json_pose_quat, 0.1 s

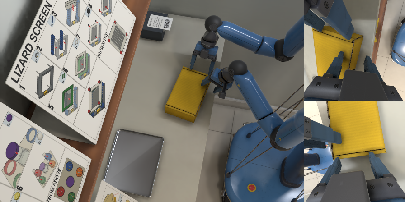R 486 -125 952, 7 50 -86, 99 -10 2, 76. L 429 -52 942, 43 -6 -90, -89 12 -43, 56. Base. Camera 394 861 2506, 15 -44 -89, -96 -27 -3
{"right": {"position": [0.486, -0.125, 0.952], "rotation": [0.168, -0.716, -0.648, -0.198], "gripper": 0.076}, "left": {"position": [0.429, -0.052, 0.942], "rotation": [0.146, -0.642, 0.733, -0.168], "gripper": 0.056}, "base": [0.000, 0.000, 0.000]}

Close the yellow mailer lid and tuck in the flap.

{"right": {"position": [0.485, -0.123, 0.938], "rotation": [0.166, -0.719, -0.649, -0.186]}, "left": {"position": [0.430, -0.052, 0.939], "rotation": [0.145, -0.643, 0.734, -0.166]}}
